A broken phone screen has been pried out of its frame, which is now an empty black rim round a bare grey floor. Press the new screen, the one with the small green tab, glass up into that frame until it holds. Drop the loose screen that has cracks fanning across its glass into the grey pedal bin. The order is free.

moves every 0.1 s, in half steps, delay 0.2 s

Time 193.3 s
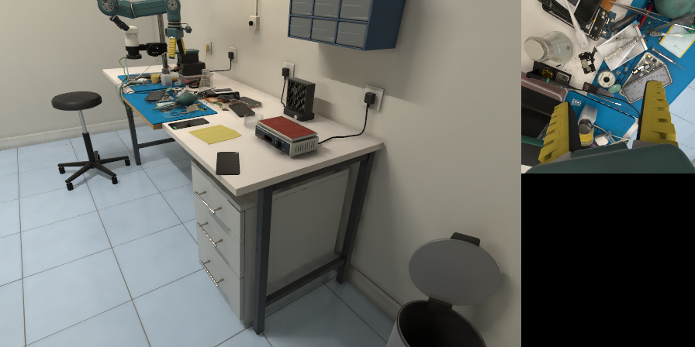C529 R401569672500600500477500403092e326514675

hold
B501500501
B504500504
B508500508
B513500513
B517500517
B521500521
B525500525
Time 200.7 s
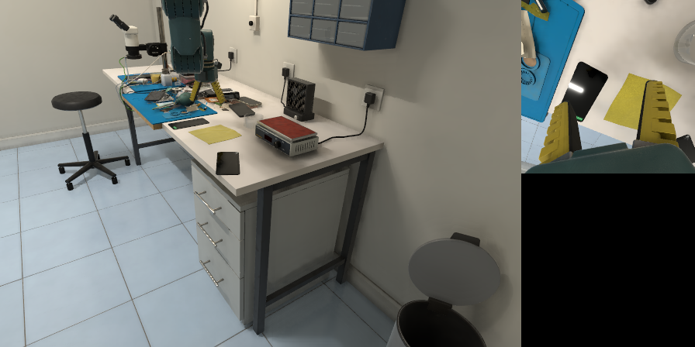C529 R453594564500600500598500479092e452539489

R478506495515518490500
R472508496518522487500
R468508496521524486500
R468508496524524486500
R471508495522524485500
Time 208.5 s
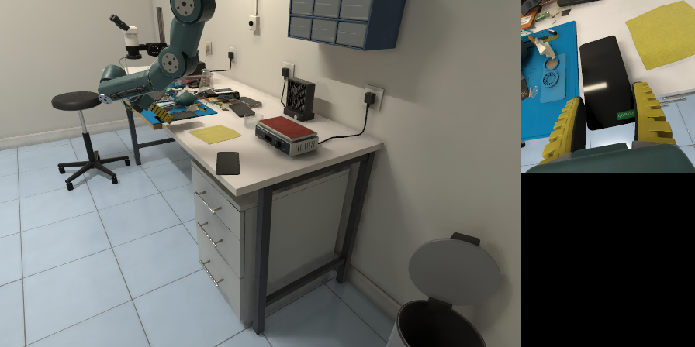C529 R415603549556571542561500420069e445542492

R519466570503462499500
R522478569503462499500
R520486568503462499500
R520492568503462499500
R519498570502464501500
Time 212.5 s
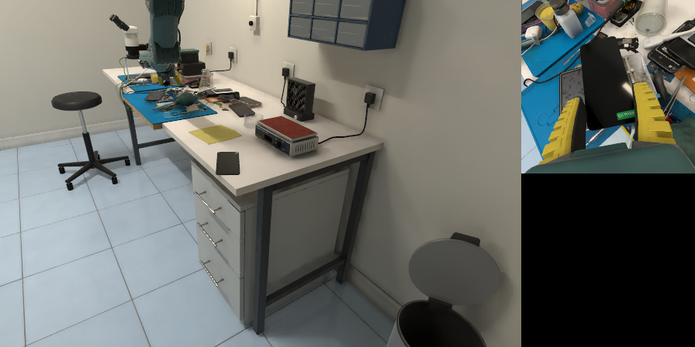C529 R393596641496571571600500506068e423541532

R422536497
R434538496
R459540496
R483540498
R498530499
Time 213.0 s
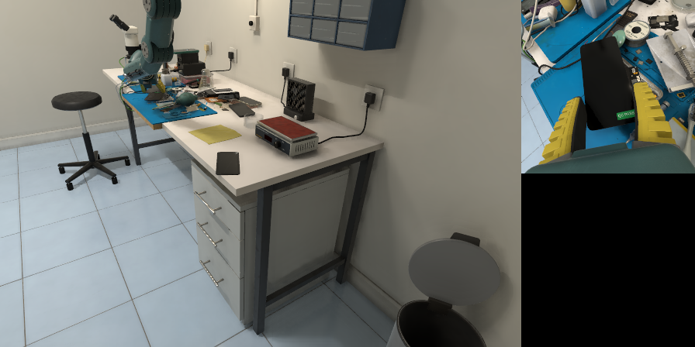C529 R375605640495571570600500507068e416542539

R502518501499500502500
R500508500
R500504500
hold
R500500500498500499514
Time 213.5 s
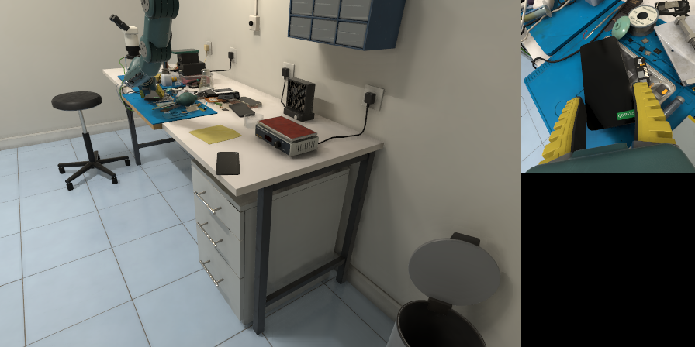C529 R374611640495571570600501507068e414542542

R500500500498500499507
R500500500500500500500
hold
hold
hold
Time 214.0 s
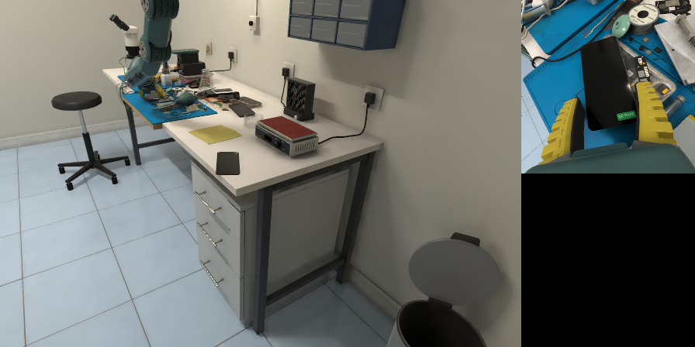C529 R374611640495572570600501507074e414542542

R501482507502500501460
R502468517503500499460
R503474540504500500460
R504490559507500499460
R507498567509500500460
R508502561509500500471
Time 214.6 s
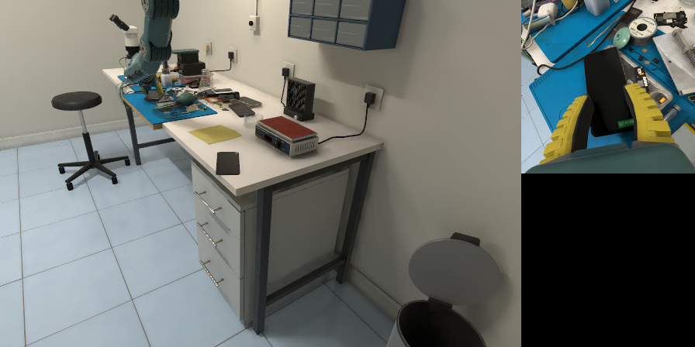C529 R375607644495570571600501507043e413541543

R506510540
R501516519503500499500
R500516504
R500510500
R500506500
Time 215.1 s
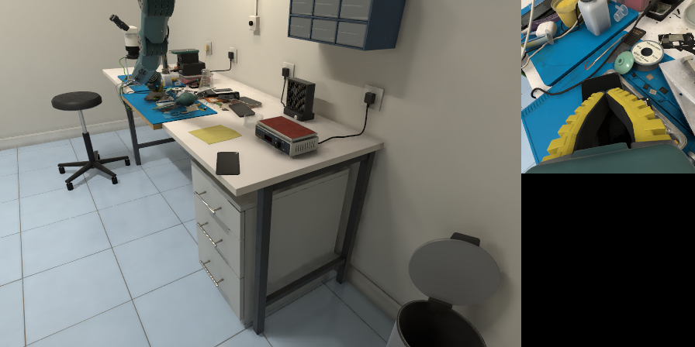C529 R376609657495566575600499507000e408538554

hold
R503502499
R504502500
R507504499
R507504499
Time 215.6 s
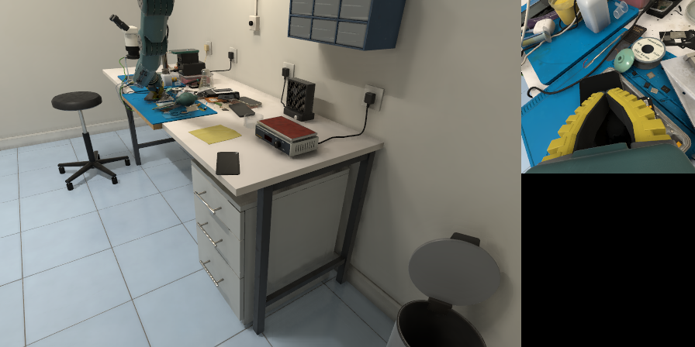C529 R376610657495566575600500507000e408538555

R504502500
R502502501
R500502504
R501502507
R501502507
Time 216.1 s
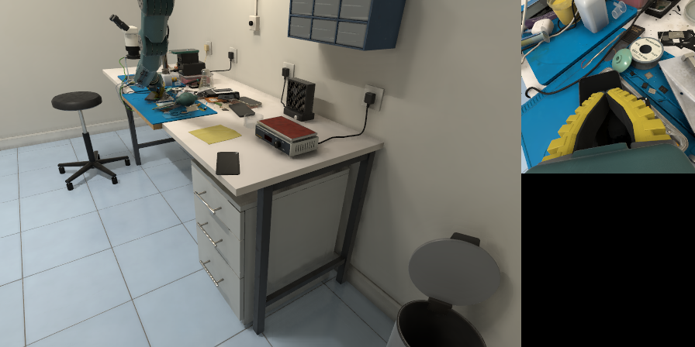C529 R377610657495566575600500507000e408538555

R500502504
R499504502
hold
R500506500
R501508498
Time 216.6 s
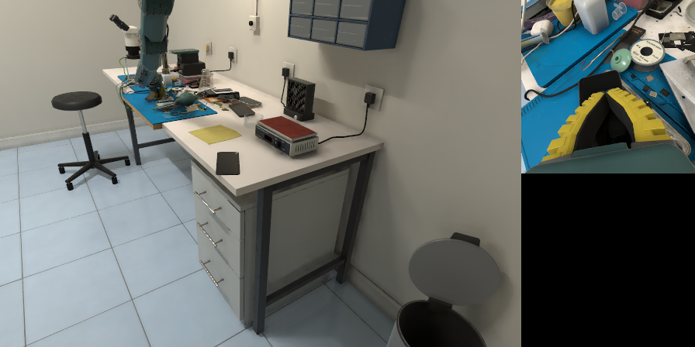C529 R377610658495566575600500507000e408538556

hold
hold
R502484496500500500540
R502456492500500500540
R495426479500500500540
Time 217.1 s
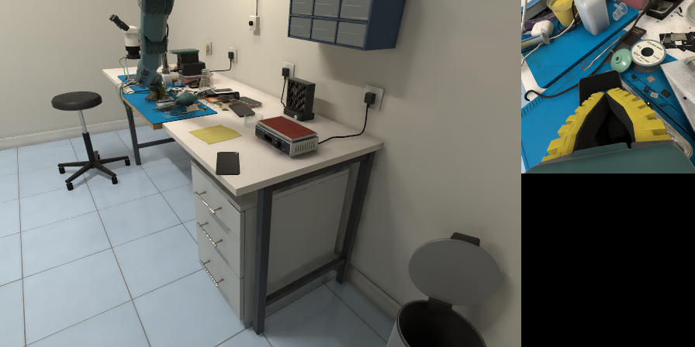C529 R377610659495566575600500507000e408537557

R491412466500500500540
R490410456500500500540
R492414457500500500538
R492432468
R494452478
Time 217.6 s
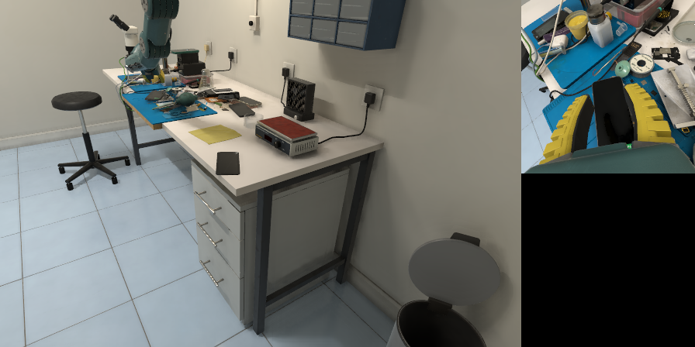C529 R376590650494566575600500507061e415539542

R497476489
R497492496
R500500500
hold
R502502501500500500460
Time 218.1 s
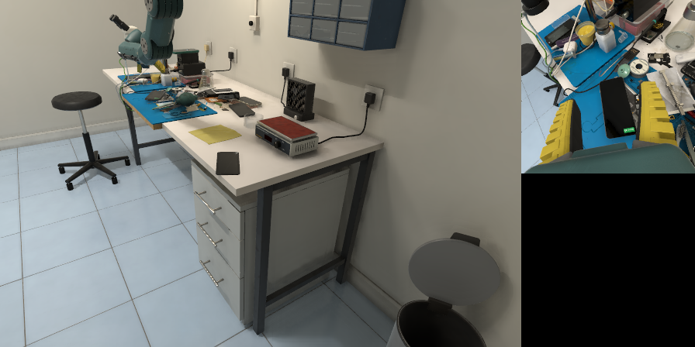C529 R375581646495566575600500507083e416539540

R501518507500500500460
R499538515500502500460
R498554520500502500460
R499560522500500500460
R499564522500500500460
R498564524502502501464
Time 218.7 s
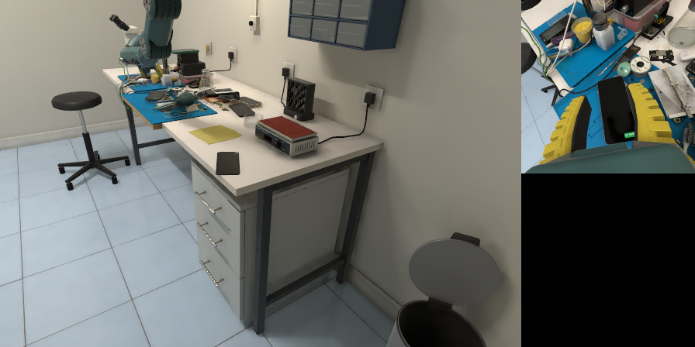C529 R375589649496566575600500506050e414539543

R498560521
R499554518
R501542512
R500530504
R500518500
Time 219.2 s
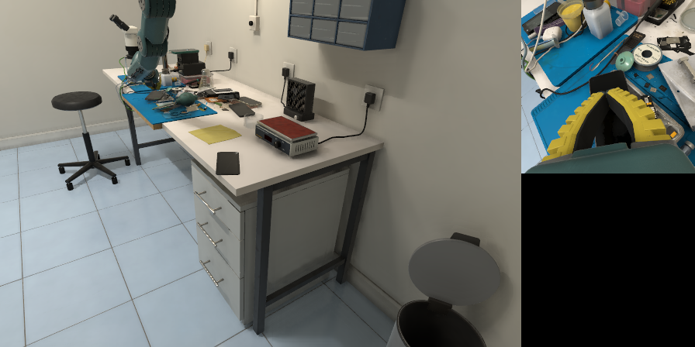C529 R374605655496566575600500505000e409538552

R500510500
R501506503
R500502504
R499500506
R499502506
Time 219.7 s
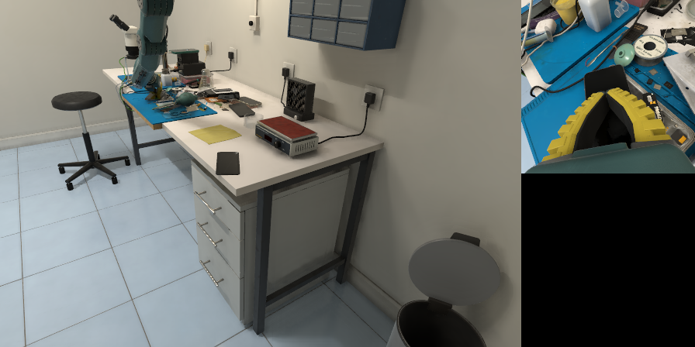C529 R374610656496566575600500505000e407538555

R499502506
R499502506
R499500506
R500502504
R500502504
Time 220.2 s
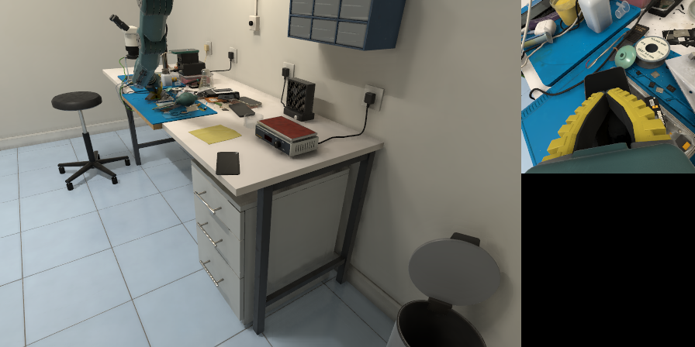C529 R374610658496565575600500505000e406537557

R499502506
R500504504
hold
R503506499
R503508499
